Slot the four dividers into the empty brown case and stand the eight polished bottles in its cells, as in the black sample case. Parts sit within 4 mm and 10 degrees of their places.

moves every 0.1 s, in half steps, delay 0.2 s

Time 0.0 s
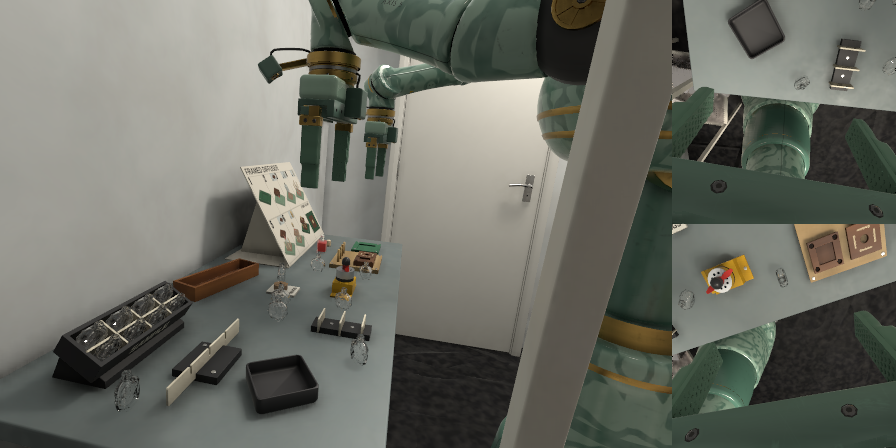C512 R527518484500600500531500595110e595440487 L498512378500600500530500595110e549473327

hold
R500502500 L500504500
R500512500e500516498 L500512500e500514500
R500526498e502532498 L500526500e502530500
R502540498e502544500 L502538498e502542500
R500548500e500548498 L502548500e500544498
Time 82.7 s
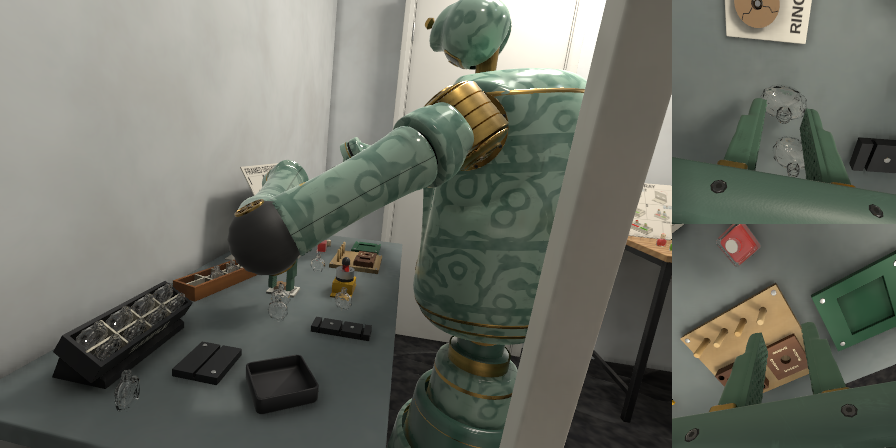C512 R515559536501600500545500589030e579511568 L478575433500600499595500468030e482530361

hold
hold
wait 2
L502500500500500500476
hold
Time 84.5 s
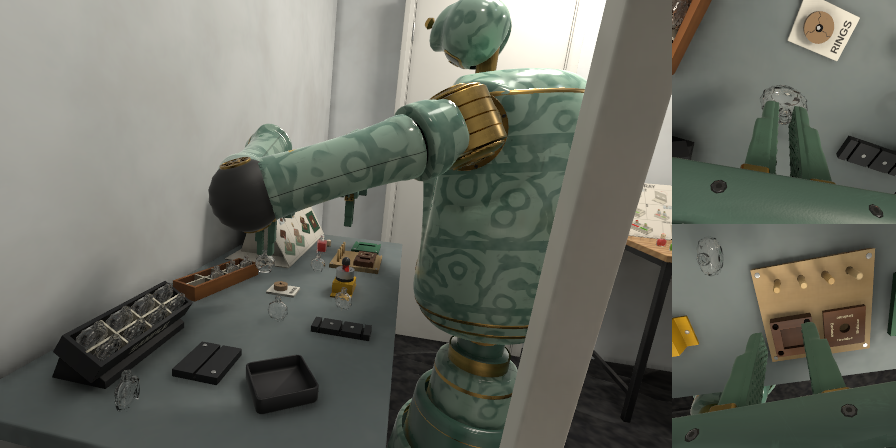C512 R513554501500600501503499600030e556510557 L465557439501600499600499508011e473516368

R496498390498444500500e428512428 L438488529502430502500
R496500390500444500500e430514422 L438492529502430502500
R496500392500444500500e436514415 L436498529500432502500
R496502388498444500500e443516409 L432502529500432502500
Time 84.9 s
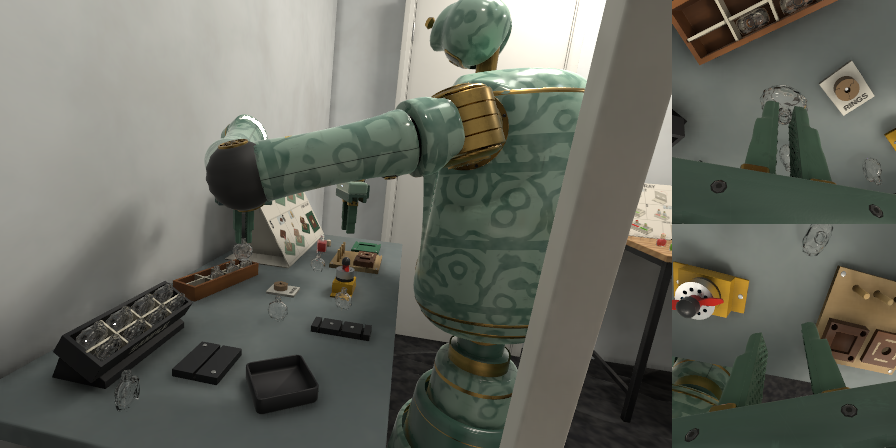C512 R512554481500600500467500595030e544512546 L453554444501600500587499550011e471512374

R494502386498448502500e451518401 L434508529500438502500
R494506384498450502500e459522396 L438514529500450504500
R496508388500456502500e469522394 L449522523502464504500
R495512394500466502500e479522399 L465528516502478502500
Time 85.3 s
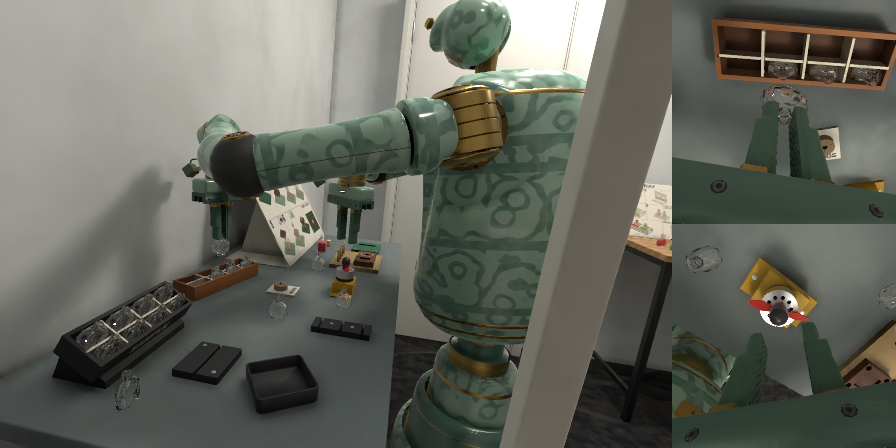C512 R511554457500600500433500575030e532515527 L439555450501600499555500583011e469509383

R496522416498478500500e492528419 L482524507
R497536448e507538450 L494514502500498502500
R499546478498498502500e517546475
R500552492e523550489
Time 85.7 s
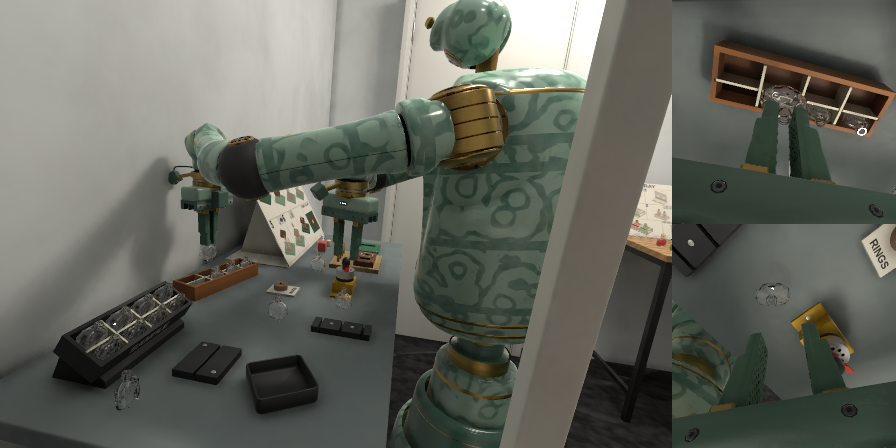C512 R510559436501600500418501557030e527521504 L433560453501600500543500590011e469511390

R500542498e520540497
R500520502
hold
R502500500
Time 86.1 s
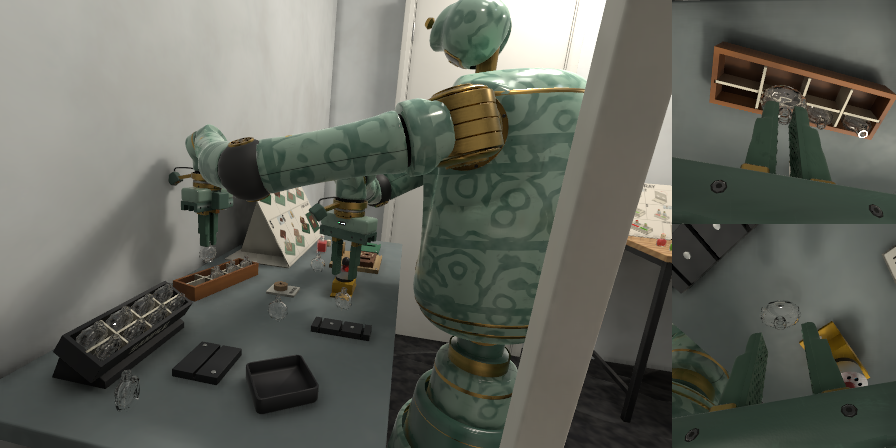C512 R510567435500600500418500558030e530528502 L433560453500600500543500590011e469511390

hold
R502506498 L502504502
R504520496 L502516502
R506530494 L502526502502502502500
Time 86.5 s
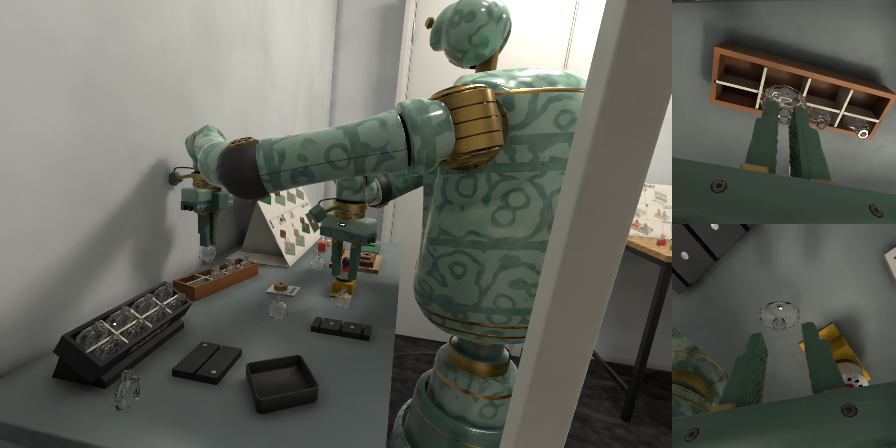C512 R510568435500600500418500558030e531529502 L433560453500600500543500590011e469511390

R504530496500498500500 L500532502
R502524498500498500494 L500534500
R502516500 L500534500
R500510500 L502532500
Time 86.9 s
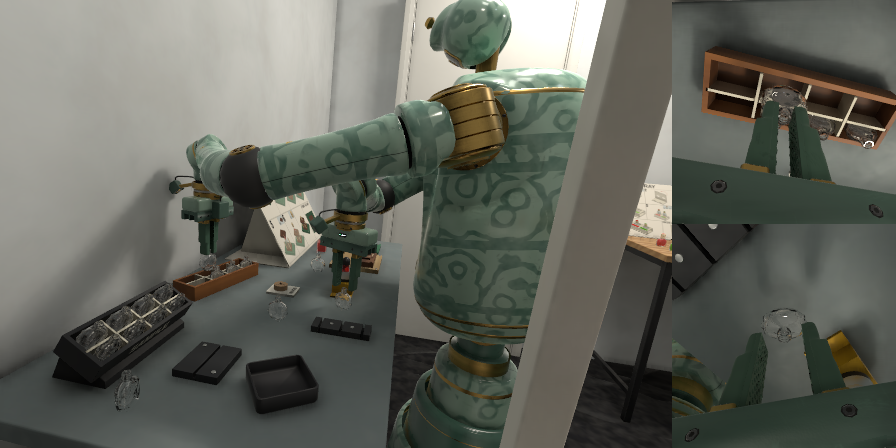C512 R511574434500600500418500557030e533532501 L433566453499600501544500590011e470514390

R500504500 L502526500
L502520498
L500512498
hold
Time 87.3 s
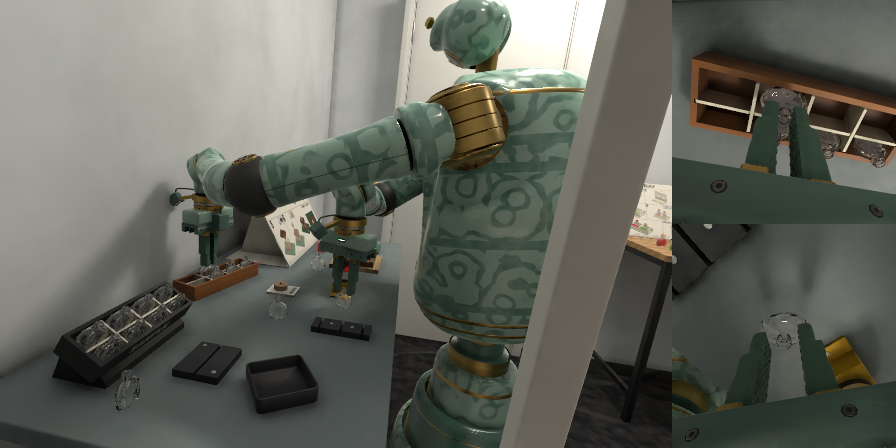C512 R511576434500600500418500557024e534534501 L433573454499600501544499590011e472518391

L500500500
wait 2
R500500500500500500476 L500500500500500500510
L500500500500500500508
hold
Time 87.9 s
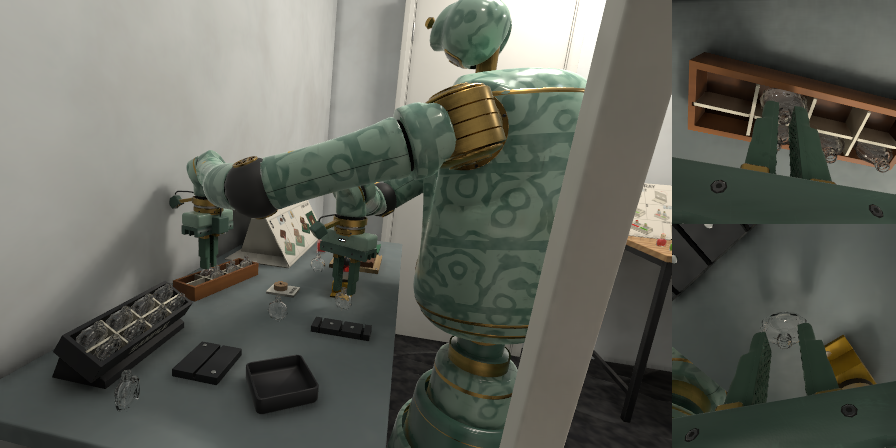C512 R511576434500600500418500557024e534534501 L433573453499600501544499590011e472518391

R502498500
R502486500e498498500 L502486500
R502466500 L502464500
R492452500500502500500 L508446494500506500500
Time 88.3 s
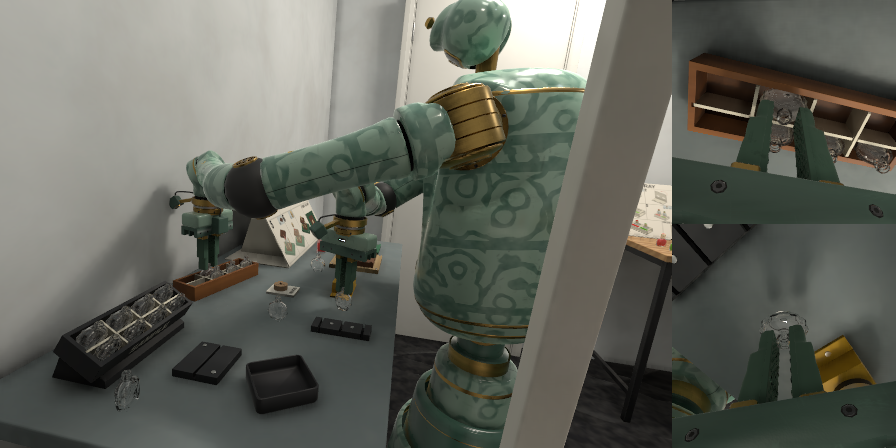C512 R511575435500600500418500557011e534534501 L433573453500600501544499590019e472518391

R478446503500504500500 L521436485500516500500
R459440512500514500500 L533438474500532500511
R443434527500526500500e475444513 L546448464498552498500
R436438545500540500500e481446525 L554460461498568498500
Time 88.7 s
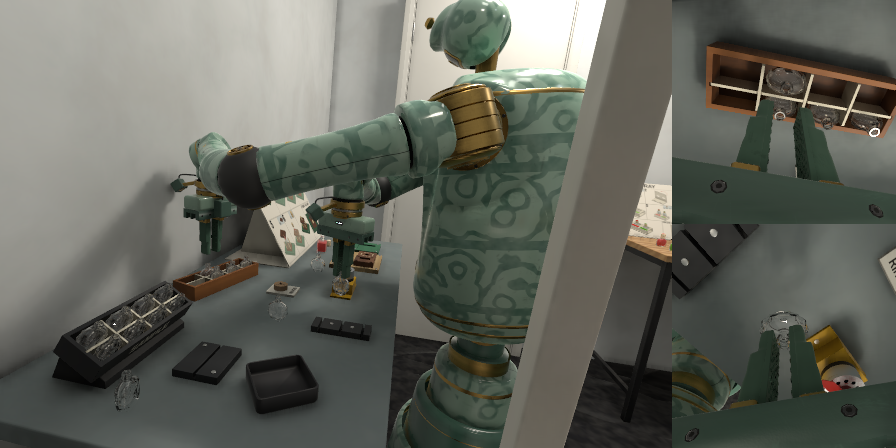C512 R508565435500600500419500559011e530528502 L435562452499600501551500586019e470514388

R435448561500550502500e486448537 L556470459498576498500
R440456571500558502500e490452548 L556480457498580498500
R448464575500562500500e495458550 L556486459498580498500
R454472580500564500500e501462550 L556492459498580498500
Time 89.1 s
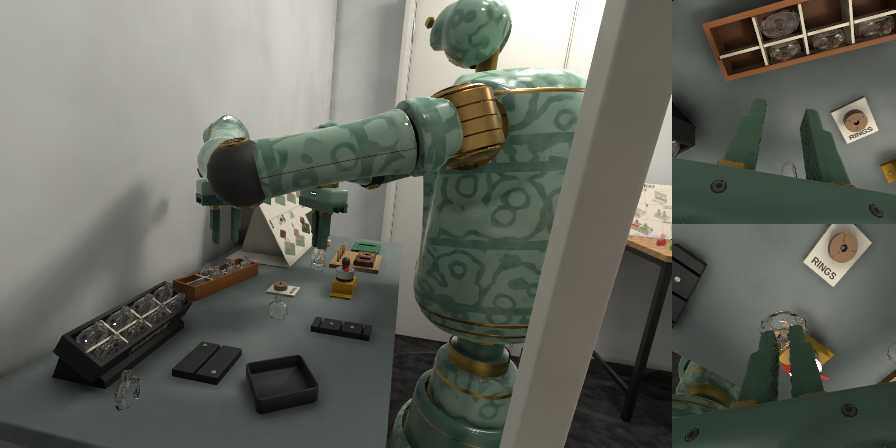C512 R494553445500600500441500581011e526516507 L446554443499600501585501552030e470511376

R458476582500562500500e507466550 L556494459500580498500
R462480584500564500500e511472553 L558498457498580498500
R465486588502564502500e513476553 L558504455498580498500
R471490593502562502500e517480555 L558510455498574498500
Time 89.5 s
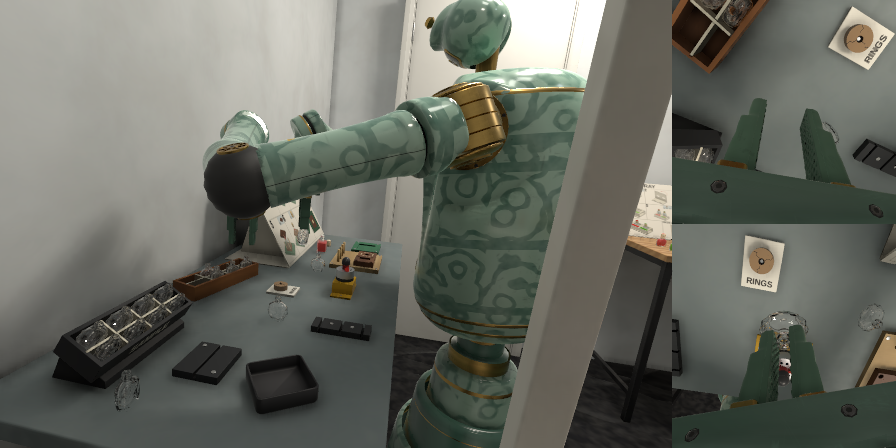C512 R484547464500600499489501599011e527507520 L459553433499600501600501490030e474514364

R479494597500558500500e523484557 L558514457500564498500
R489498598500552500500e529490560 L552522463498548498500
R503506594500542500500e535498560 L535530474498528500500
R514512577500530500500e535506552 L521528485500514500500
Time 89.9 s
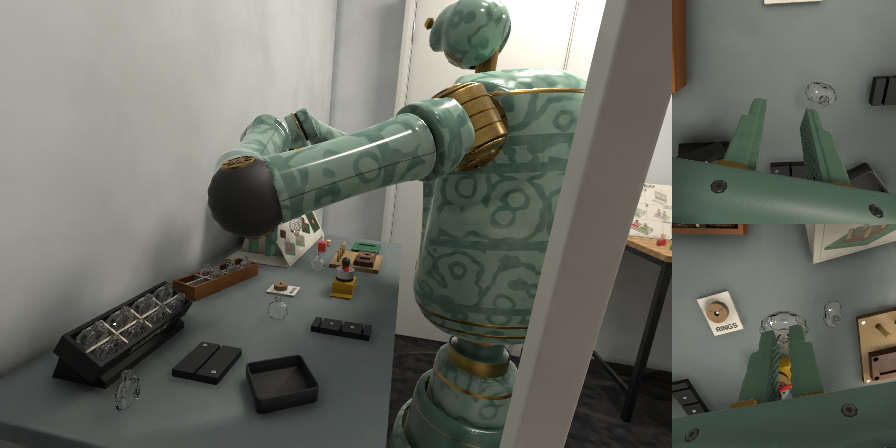C512 R479546482500600500527500596011e530504529 L469555426500600501587501450030e477516356

R519518553500516500500
R517516527
R509508510 L500500498
hold
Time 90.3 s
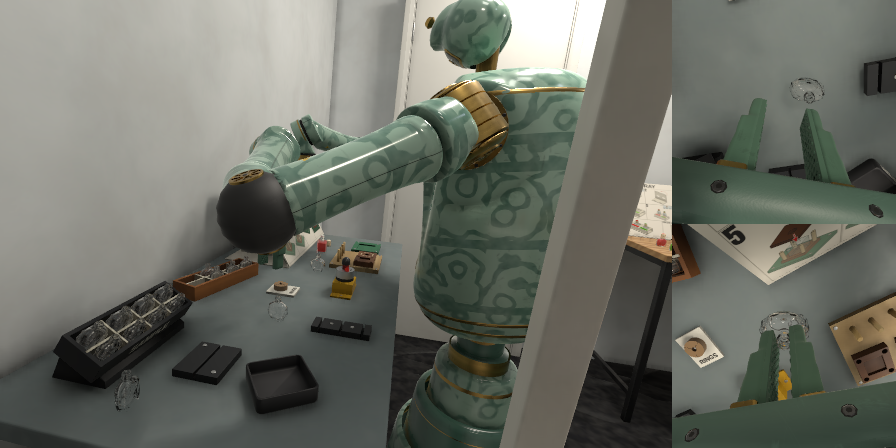C512 R481549496499600500545501589011e537505540 L473559423499600500582501442030e481520352

hold
hold
B501500504
B505501517
B509502535
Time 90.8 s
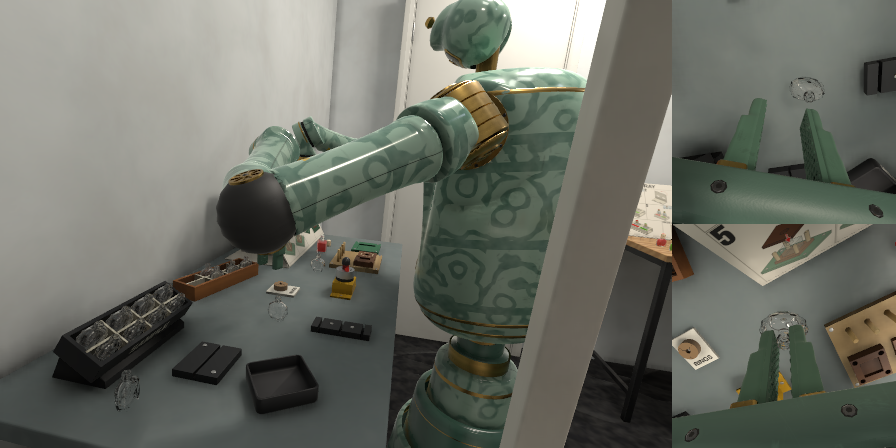C512 R482550497500600500544500590011e538506541 L473560423500600500582500442030e481520352

B513502550
B515503560
B515503563
B514503558
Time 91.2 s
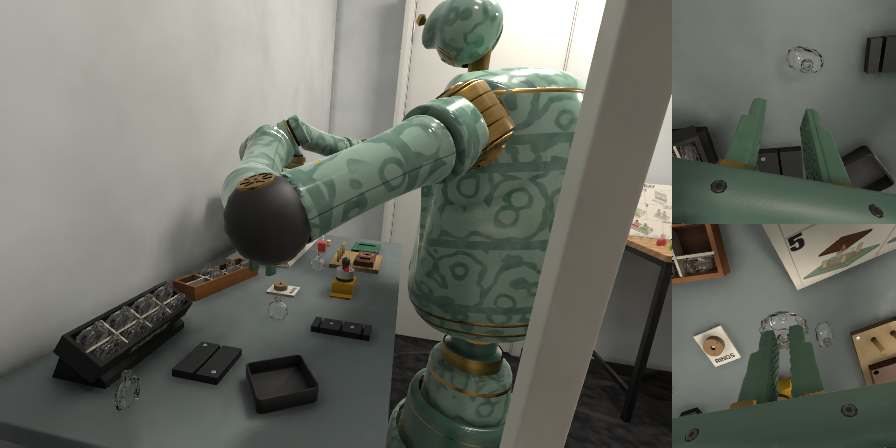C512 R469550483500600500532500595011e519506535 L470560409500600500589500454030e488520340

B512502547
B508502529
hold
hold
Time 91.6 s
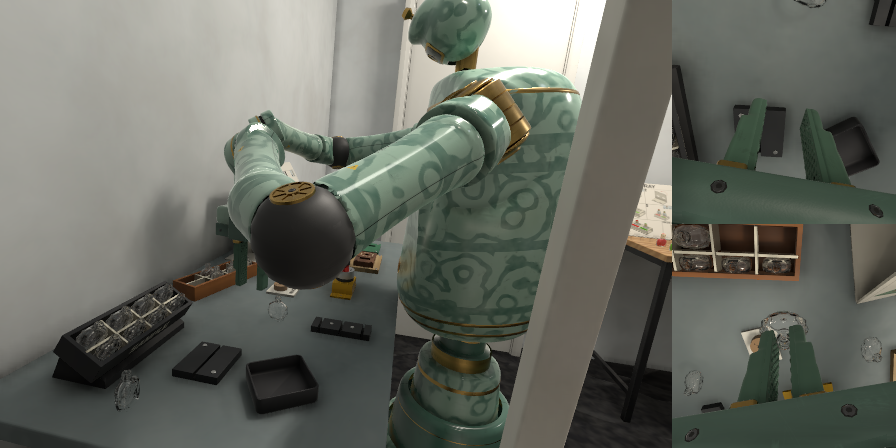C512 R459550469500600500519500598011e503506527 L470560395500600500594500466030e496520330

hold
hold
L500500500
hold
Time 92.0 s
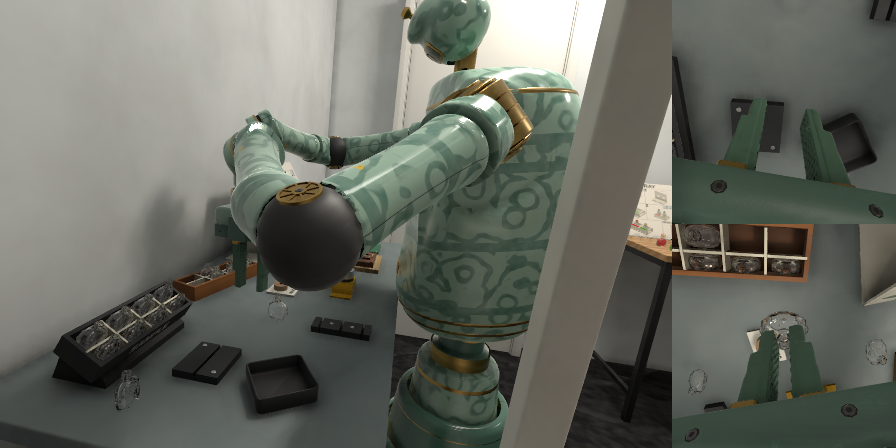C512 R459550468500600500518500598011e500506525 L470559394500600500594500467030e497520328

hold
R479496511500502500500 L507492518
R457496522500504500500 L516488539
R438514533500508500500 L525494565
R434536537500510502500 L532504584
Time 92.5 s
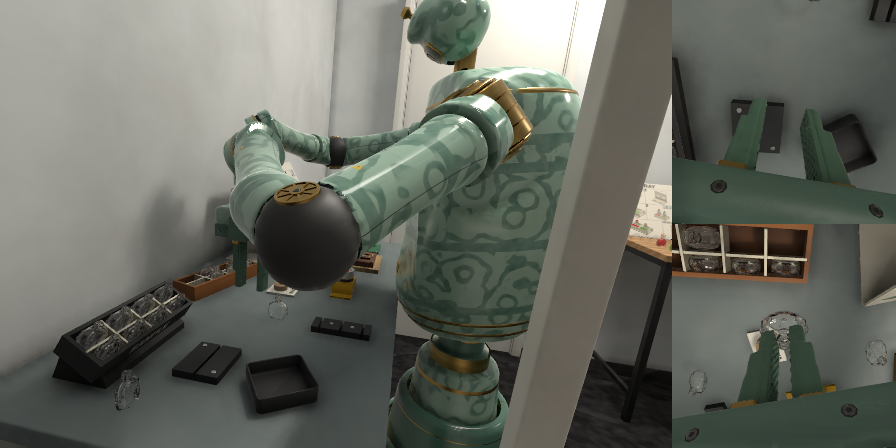C512 R457549468500600500519500598011e500505525 L470559395500600500594500467030e496520329

R451550526500508502500 L534520588
R475548513502504502500 L530534578e478536569
R492530504 L521540551e495542550
L513538527e509538524
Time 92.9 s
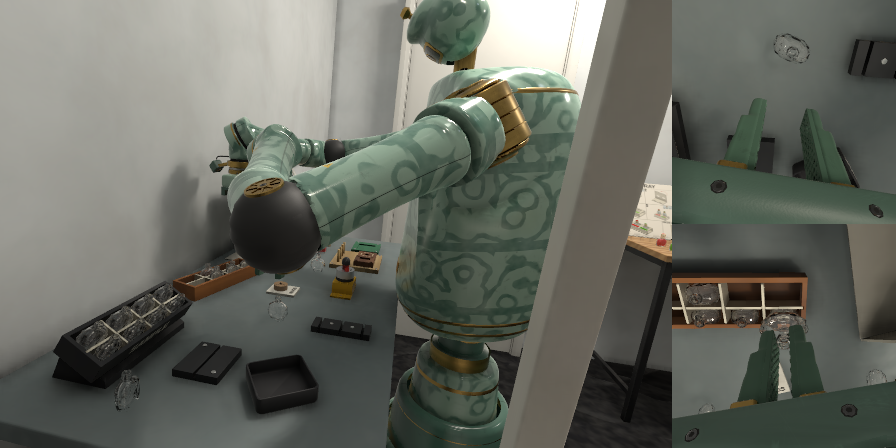C512 R445557475501600500525500597011e500510520 L477561413500600500594500467030e486523345

L506524508
hold
L500500500
hold
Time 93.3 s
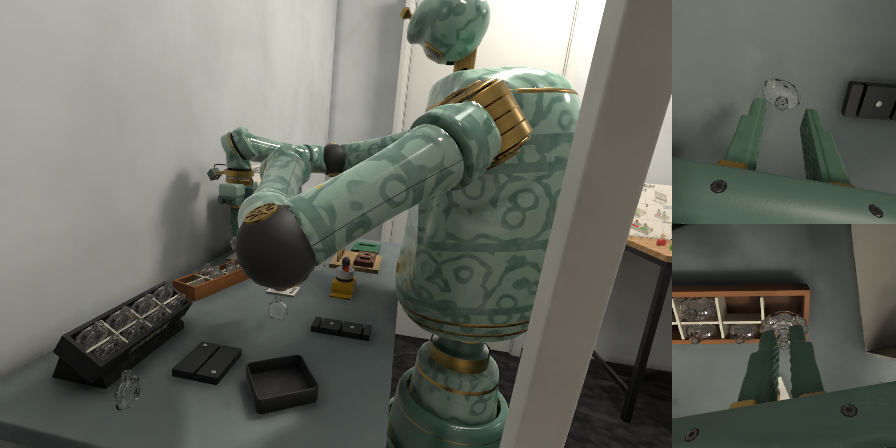C512 R444560475500600500525500597011e500511520 L479568419500600500594500467030e487528348

R502502500 L500502500
R500516500498502500500 L500512496500498500500
R500530500 L498522494
R500536498 L498528496
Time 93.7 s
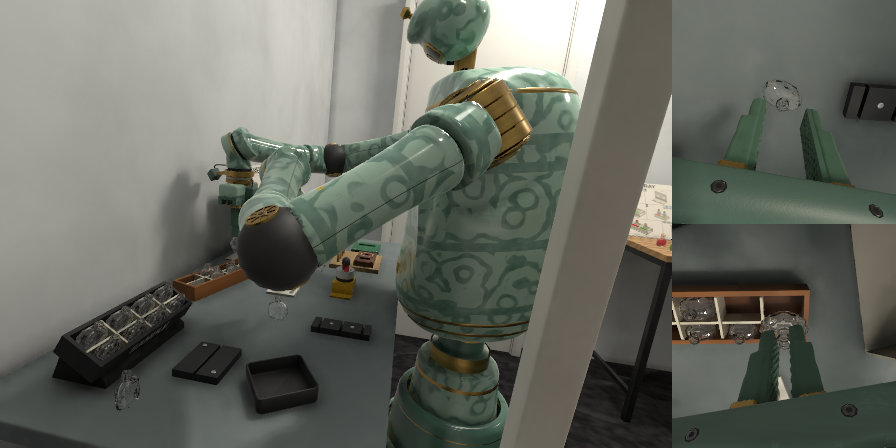C512 R444561475500600500526500597011e500512520 L479569418500600500594500467030e488529348

R500534498 L498526498500500500494
R500534500 L500520500
R502532500 L502512500
R502528498 L502506500
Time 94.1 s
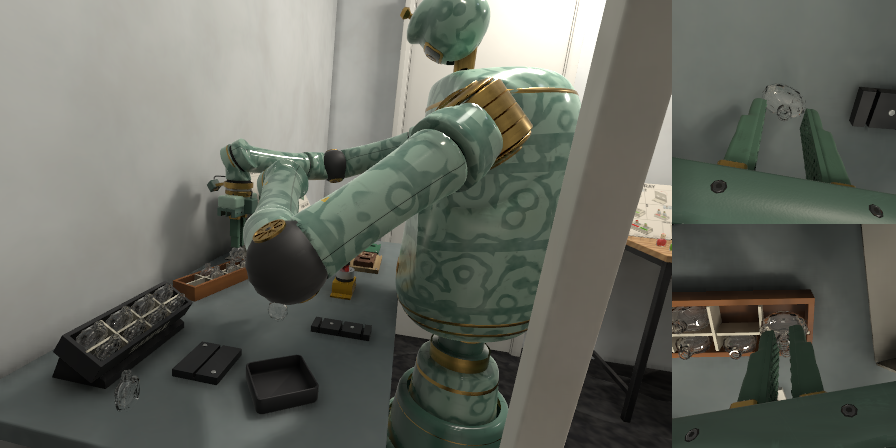C512 R444569475500600500526500596011e501516519 L478574418500600500595500467024e491533347

R500524500
R500516500
R500508500
hold
